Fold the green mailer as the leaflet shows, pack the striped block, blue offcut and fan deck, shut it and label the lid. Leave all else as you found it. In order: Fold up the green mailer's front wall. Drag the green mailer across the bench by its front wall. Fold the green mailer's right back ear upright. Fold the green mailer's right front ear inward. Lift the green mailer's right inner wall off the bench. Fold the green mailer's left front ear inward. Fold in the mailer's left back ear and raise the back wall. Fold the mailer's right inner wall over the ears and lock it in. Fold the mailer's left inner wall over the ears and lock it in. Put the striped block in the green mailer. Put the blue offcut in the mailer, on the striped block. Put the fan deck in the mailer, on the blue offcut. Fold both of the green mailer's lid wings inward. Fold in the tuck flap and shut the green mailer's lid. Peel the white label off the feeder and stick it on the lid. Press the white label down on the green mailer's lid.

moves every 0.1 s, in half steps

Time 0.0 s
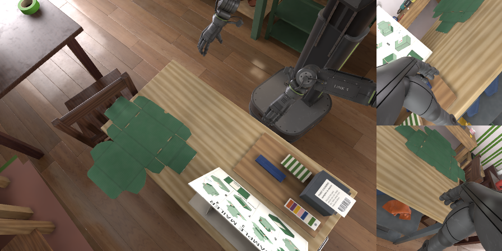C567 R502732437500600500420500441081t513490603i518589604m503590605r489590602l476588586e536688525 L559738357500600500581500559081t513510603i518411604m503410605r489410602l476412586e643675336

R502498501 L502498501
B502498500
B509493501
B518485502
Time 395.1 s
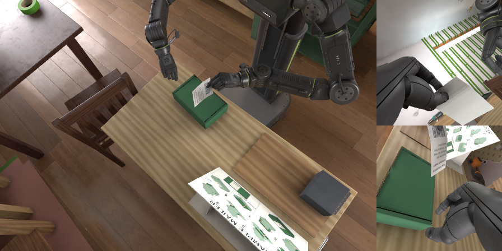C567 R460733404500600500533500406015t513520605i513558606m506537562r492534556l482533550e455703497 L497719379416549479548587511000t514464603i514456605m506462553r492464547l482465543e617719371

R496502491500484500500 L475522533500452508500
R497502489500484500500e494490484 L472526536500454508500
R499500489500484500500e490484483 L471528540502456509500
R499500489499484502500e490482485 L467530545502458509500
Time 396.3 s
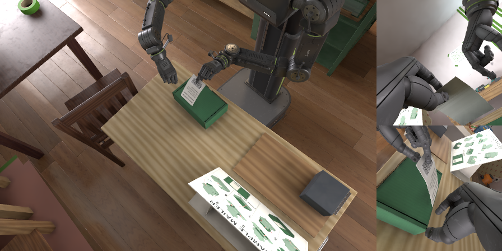C567 R458734400500600499552499415015t513520605i513558606m506537562r492534556l482533550e453699492 L486731393437541434525591534000t514464603i514456605m506462553r492464547l482465543e592738407

R502498501
hold
L504498499
hold
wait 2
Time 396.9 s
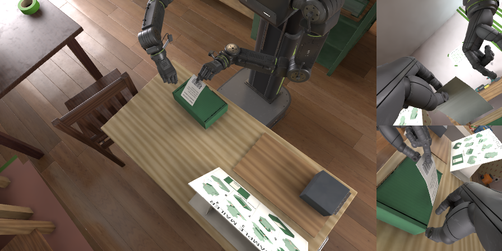C567 R458734400500600499552499415015t513520605i513558606m506537562r492534556l482533550e453699492 L486730393437541434525591534000t514464603i514456605m506462553r492464547l482465543e592738407

hold
R521502483502506501500 L505520497
R542504468502512501500 L507540496
R556508455500516500500 L516556502
R557510455500516500500 L520558511
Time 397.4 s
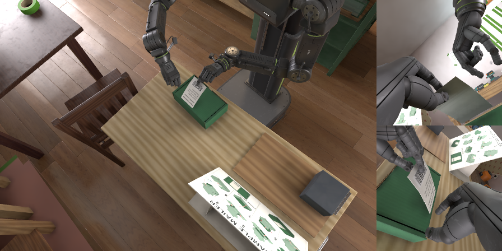C567 R463735396500600500547500412015t513520605i513558606m506537562r492534556l482533550e454700488 L487736393437541434525591534000t514464603i514456605m506462553r492464547l482465543e593738406

R552516460500514500500 L521552516
R545518464499510502500 L517544515
R537522471498508501500 L512534509
R532524473 L509526506
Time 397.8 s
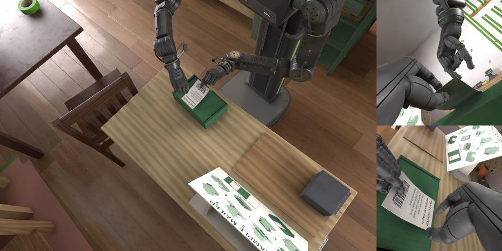C567 R471738389500600500541500409015t513520605i513558606m506537562r492534556l482533550e456703483 L489744395437541434525591534000t514464603i514456605m506462553r492464547l482465543e594738407

R526530480500504500500
R525536484 L503506503
R520540489
R515542492
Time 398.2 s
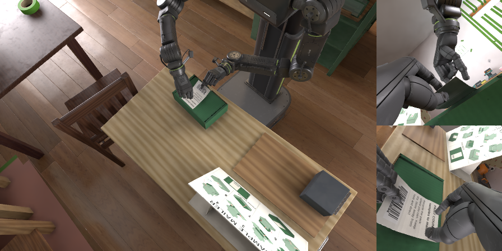C567 R475744386500600500539500408015t513520605i513558606m506537562r492534556l482533550e459706480 L490746395437541434525591534000t514464603i514456605m506462553r492464547l482465543e595738408

R507538496
R504534499
R502520501
R502510501
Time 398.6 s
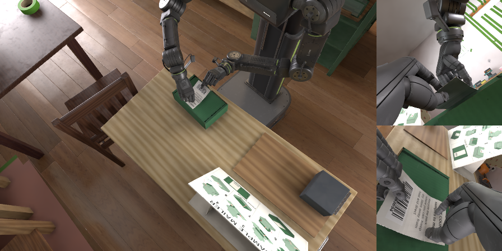C567 R475749385500600500539500408015t513519605i513558605m506537562r492534556l482533550e461708480 L490746395437541434525591534000t514464603i514456605m506462553r492464547l482465543e595738408

Ri500501500
Rt500501499
hold
Lt502495498i501508497
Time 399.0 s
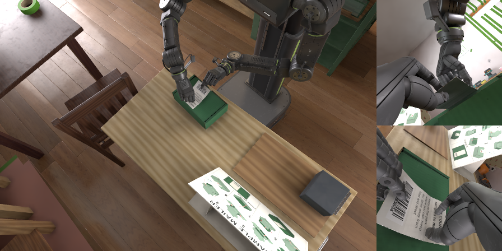C567 R475749385500600500539500408015t513520604i513558605m506537562r492534556l482533550e461708479 L490746395437541434525591534000t514464603i514456605m506462553r492464547l482465543e594738408

Ri500502500 Lt500498499i500503499
Lt500501500i500499500
Lt500501500i500498500
Rt500503500i500498500 Lt500502500i500498500
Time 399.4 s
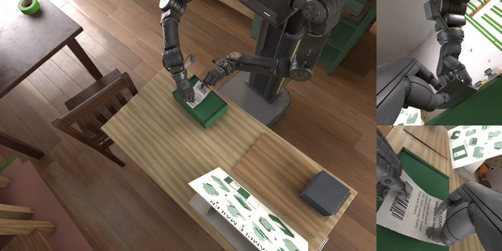C567 R475749385500600499539499408014t513521604i513558605m506537562r492534556l482533550e461708480 L490746395437541434525591534000t514466603i514455605m506462553r492464547l482465543e594738408

Rt501510498i501491498m500500498r500500498l500500498 Lt501502500i500497500
Rt501517495i502483495m500500497 Lt501504500i500496500
Rt501516495i502483495r500500497l501500498 Lt501504500
Rt500505499i501494499m500500497l501500498 Lt500504500
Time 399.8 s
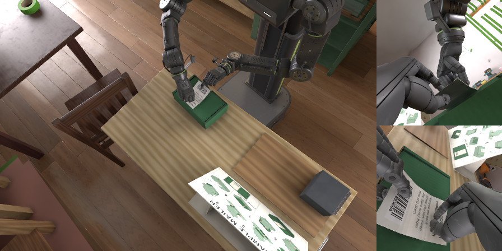C567 R475750385500600500539500408000t514534600i514544601m506537560r492534554l482533548e461709480 L490746395437541434525591534000t514469603i514451605m506462553r492464547l482465543e595738408

Rt499485504i498515504m500500502r500500502l500500501
Rt499485504r500500502
Rt499484504i498515504
Rt499488502i499511502r500500501l500500501 L502498501t500499500
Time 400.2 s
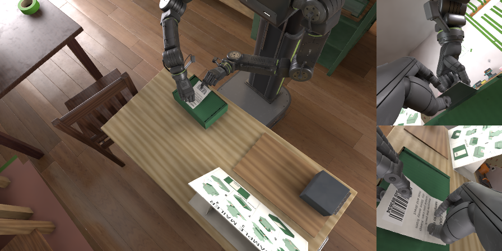C567 R475749385500600500539500408008t513525604i513553604m506537562r492534555l482533549e461708479 L490746395437541434525591534003t514472603i514450605m506462553r492464547l482465543e594738408

Rt499489501i499510502 L510498509
Ri499510502 L520498520
Rt499493501i498510502 L529496531t500498500
Ri498510502 L534492534t500497499
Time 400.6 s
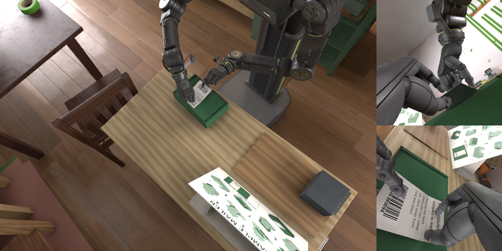C567 R476749385500600500540500408019t513515605i514557605m506537562r492534555l482533550e461708480 L492746397437542434525591534004t514473604i514450605m506462553r492464547l482465543e596738409

Rt499500500i498510501 L532488527t500496499
R499504502t500502500 L531488515500504500500t500495498
R503488505500504500500t500503500i498510501 L533484501501506498500e543494503
R512472509500508500500t500504500i498508501 L535484485501510496500t499501500i499499500m500501503r500500501l500500502e554490492
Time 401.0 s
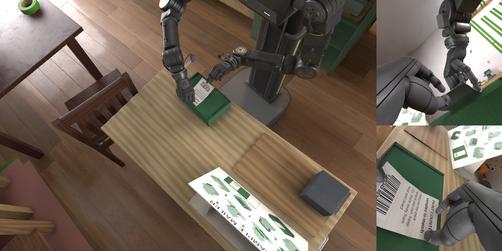C567 R476749386500600500539499408022t512515605i512562606m506537562r492534555l482533550e461708480 L497744401436542435526591533000t514469603i514450605m506462553r492464547l482465543e602737409

R530470520500514500500t500504500i499504500 L541480470503512497500t499504501i499498500m500500505r500502505l500501503e563486473
R549478534501518502500i500494499 L550476462503516495500t499505501m500502505r500501504l500502505
R559492541502518501500i501493499 L559470451503520495500t499503501i499499501m500500505
R558498538500516500500i501494500 L563468444502524492500m500500504r500500502l500500502
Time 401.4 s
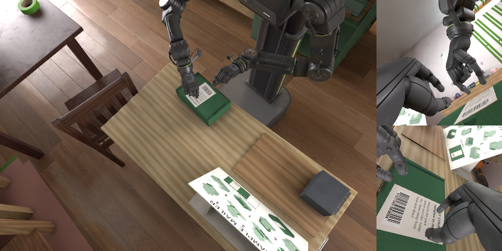C567 R482745390500600500531500405018t512519605i512562606m506537562r492534555l482533550e461710484 L504741395432545442532589533004t513473604i513448605m506464559r492465551l482467547e613734403

R540510527i501497500 L568464433502526492500l501500501
R521520514 L572462426501528490500t500501500m500500502r500500502l501500501
R507530504 L576458417501530490500l500500501
R502530501 L576458417501530490500i500499500r500500502l500500502
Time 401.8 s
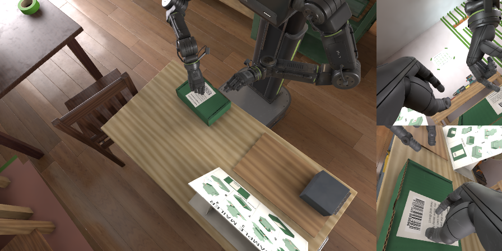C567 R487748393500600500526500404016t512519605i513559606m506537562r492534555l482533550e462712487 L516735382426550455542587528005t513474604i513448606m506464562r492465554l482467549e629720385

R502520501 L555468440500522492500
R501508502
R496492507502498501500t500501499 Lr500501501
R493476512502496501500
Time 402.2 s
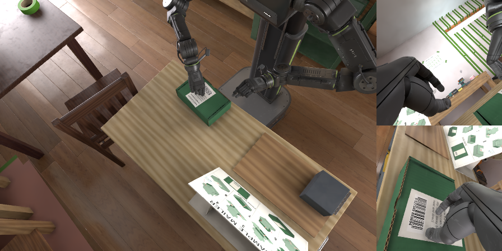C567 R487749393500600499527499404016t512520605i513559605m506537562r492534555l482533550e463713488 L523731375424553462548585523006t513474604i513447606m506464562r492466555l482467550e636707373

R487452517500492500500
R483434524500490500500
R473430538500490500500
R465434555500490500500
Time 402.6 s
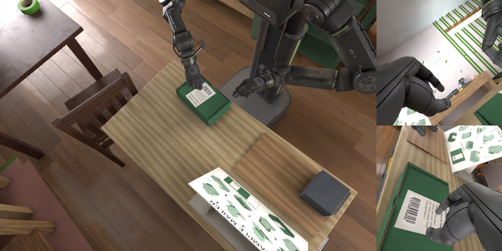C567 R484740397500600500531500405015t512520604i513559606m506537562r492534555l482533550e459708490 L523731375424553462547585523006t513474604i513447606m506464562r492466556l482467550e636707373

R448438579500490500500
R435442603500490500500e468434603
R420442630500490500500
R417444639500490500500
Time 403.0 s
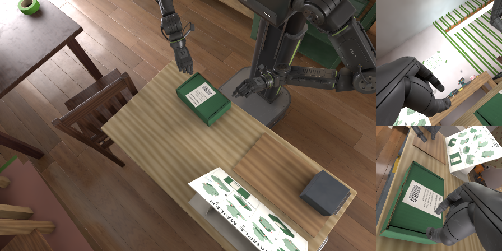C567 R474730412500600499537499407015t512520604i513559606m506537562r492534555l482533550e454698506 L523731375424553462547585523006t513474604i513447606m506464562r492466556l482467550e636707373

R439460606
R468480558502496499500
hold
hold
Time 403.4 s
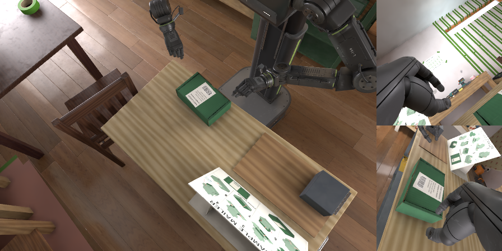C567 R466725426500600499540499408015t512520604i513559606m506537562r492534555l482533550e454690520 L523731375424553462547585523006t513474604i513447606m506464562r492466556l482467550e636707374

hold
R517508469500518500500t500497501i500503500 L483502495505512489500e489486470
R533518440498534499500t500491501i500509500 L463504490510526478500e479478453
R543526416498546499500t501486500i500514500 L450506485512534470500e470474442
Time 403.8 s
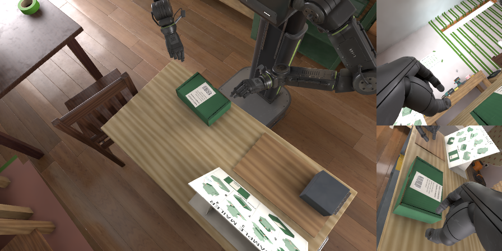C567 R468727422500600500532500405020t512517605i513562606m506537562r492534555l482533550e453692516 L520731375425558467553582522006t513474604i513447606m506464562r492466556l482467550e634706370

R544530412498546501500t501486500i500513500 L448510484513534468500e465474445
R543530418498544501500t500491500 L451510489510532470500
R542530426496542501500 L456512492507530473500
R538530434496538501500 L459512497504528476500
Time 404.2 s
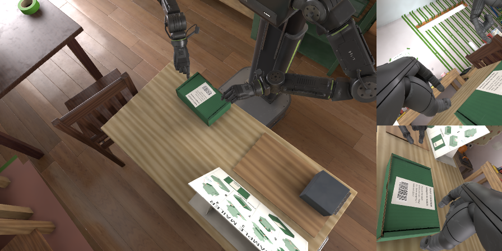C567 R475732407500600499506499400040t513503605i513575606m506537562r492534555l482533550e456702502 L512734373432572485570569515006t513474604i513447606m506464562r492466556l482467550e628702361

R537530439498532501500 L463516498504524478500
R533532445498526501500 L467518499503520480500
R532532451498522501500 L471518500502516484500
R527532460498516501500 L478520506501512490500
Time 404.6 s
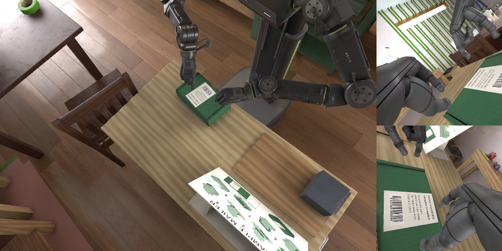C567 R480737397500600498489498401040t513503605i513575606m506537562r492534555l482533550e461710491 L506738373440580495580560507006t513474604i513447606m506464562r492466556l482467550e620699355

R525532467498510499500 L481520509500508494500
R524532473 L486524513e475510493
R520532479500502500500 L488526515
R517532484 L490530514501500498500
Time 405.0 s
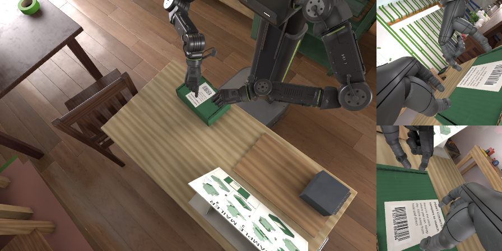C567 R484743391500600498485498401040t513503605i513575606m506537562r492534555l482533550e464714486 L503742374442582497581558504006t513474604i513447606m506464562r492466556l482467550e616701353

R513530489 L493530512
R510526494 L495528509
R504522499 L499524504
R502516501 L499518502
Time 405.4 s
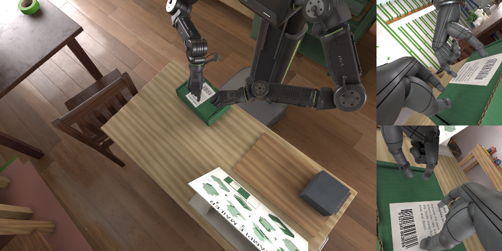C567 R486748390499600498485498401040t513503605i513575606m506537562r492534555l482533550e467716485 L502747376443582497582557504006t513474604i513447606m506464562r492466556l482467550e614704355

R499512502 L500514500
L501508502
hold
L499504502
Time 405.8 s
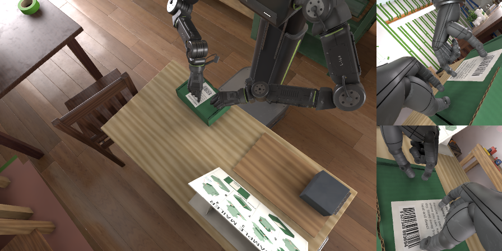C567 R486749390499600498485498401040t513503605i513575606m506537562r492534555l482533550e467717485 L502749375443582497582557504003t513471603i513447606m506464562r492466556l482467550e614705356

Lt500504502
hold
Lt500505502
R502502501 L499504502t500506502
R502504501 L500506500t500507501
R501504502
R501504504500498500500i500499500 Lt500509501
R498504506500494500500t501508500i501491500m500500499r500500499l501500499 Lt499509502
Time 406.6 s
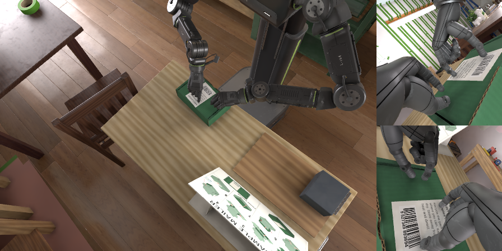C567 R486749390499600497485497401040t513504605i512576605m506537562r492534555l482533550e467717485 L502749375443582497582557504002t513470604i513447606m506464562r492466556l482467550e614705356

R497504510500492500500t501516499i502483499m500500497r500500497l501500498 L499504502t499510502
R494504513500488500500t501518499i502481499 Lt499511502
R494504515500486500500t500510500i500492500m500500497l500500498
R495504511t499502500i499503501m500500497r500500498l500500498 Lt499512502
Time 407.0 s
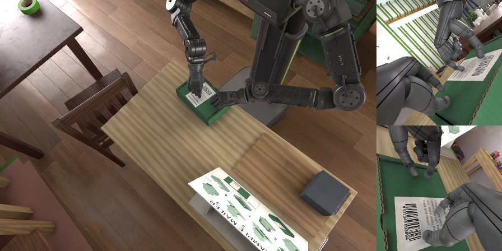C567 R486749391500600497491497400020t515516605i514559605m506537559r492534553l482533548e466716487 L502748375443582497582558504003t513471604i513447606m506464562r492466556l482467550e614705356

R496504507t498495500i499509501r500500498 Lt499512502
Rt498492500i500510500m500500497r500500498l500500498 Lt499513503
Rt499492500i500510500m500500499r500501498l500501499
Rt499494500i499509500m500500501r500501499 Lt499514503
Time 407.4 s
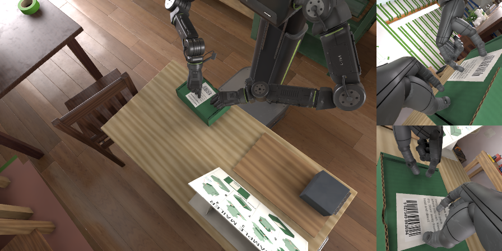C567 R485749392500600497493497400027t514512604i513567605m506537555r492534550l482533545e465715488 L502748375442582497582558504003t513471604i513447606m506464562r492466556l482467550e614705355

Rt499494500i499506500r500501500l500500501 L500504500t499517502i500498500
R499494504t499496500m500500503r500500501 L499494502t499524501i500493500
R499484504i500502500m500500504r500500504l500499503 L501482504t499532499i500487500
R499470504t500499500i500499500m499500505r500499504l500499503 L503470505t499538496i500485499
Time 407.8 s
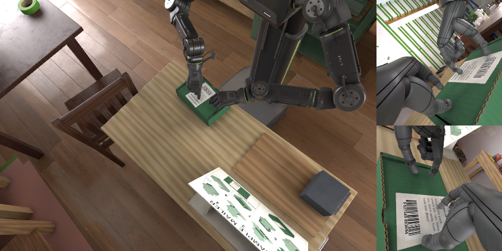C567 R485749392500600497493497400034t513508605i513572605m506537559r492534552l482533547e465715488 L501747376443582497582557504015t513479605i513440606m506464562r492466556l482467550e614704355

R501458502i500499500r500499504l501499503 L503460503t500535495
R501450502t500501500m500500502r500500502 L503454503t501525495i500494500
R501448504 L503448503t502505498
R497448512500498500500 L508448500499500502500t501487503
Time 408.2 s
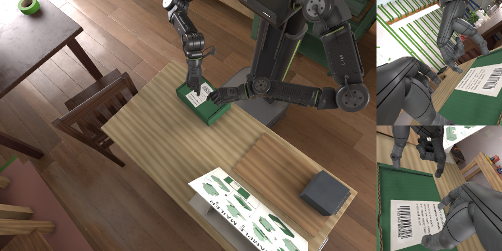C567 R485742392500600497493497400033t513508604i513571605m505537562r492534555l482532550e463713487 L502741376443582497582557505053t513512601i513430605m506464562r492466556l482467550e614699352

R491452525500494500500e468462512 L515454498499498502500t500482504e512462485
R483454547500490500500e456446542 L529458493499498504500t500485503
R473456571498486499500e454438572 L544462489498496506500
R463458598496482499500 L560466483500494508500t499496500
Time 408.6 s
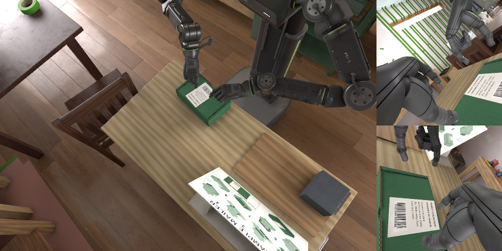C567 R482733399499600497498497400033t513508605i513571605m505536562r492534555l483532550e457705493 L506732374441581496581559505035t514494605i513429606m506464562r492466556l482467550e618693350

R456458619496480499500 L574470478500492508500
R447460637496476499500e491422659 L586474473499492510500
R446464641496474499500 L588478474497492510500
R459476605 L565486482498496508500
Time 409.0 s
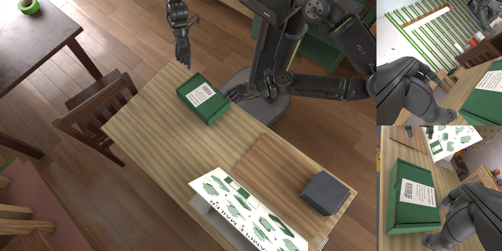C567 R474727420500600494511494401033t513508605i513571605m505536562r492534555l483532550e454693518 L519727370437578493577563509033t513492605i513429606m506464562r492466556l482467550e631681352

R479486556498490499500 L533492492
hold
hold
hold
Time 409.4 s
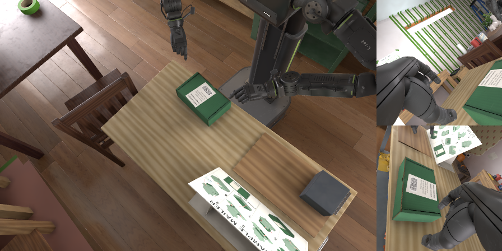C567 R472725427501600493515493401033t513508605i513571605m505536562r492534555l483532550e455687526 L523726368436576492576565509033t513492605i513429606m506464562r492466556l482467550e634676353

hold
hold
R501500504 L503498505
R501502504
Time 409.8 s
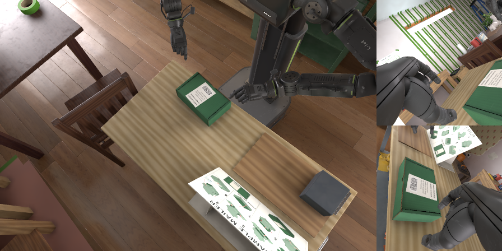C567 R472725427501600493515493401033t513508605i513571605m505536562r492534555l483532550e455687526 L523726369436576492576565509033t513492605i513429606m506464562r492466556l482467550e634676353

hold
L501500502
hold
hold
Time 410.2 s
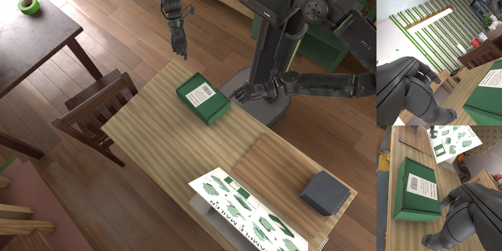C567 R471725427501600493515493401033t513508605i513571605m505536562r492534555l483532550e455687526 L524726369436576492576565509033t513492605i513429606m506464562r492466556l482467550e634676353

hold
hold
hold
hold
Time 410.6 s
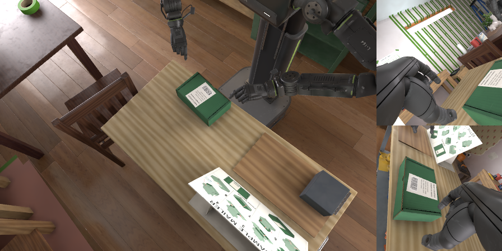C567 R471725427501600493515493401033t513508605i513571605m505536562r492534555l483532550e455687526 L524727369436576492576565509033t513492605i513429606m506464562r492466556l482467550e634676353

done
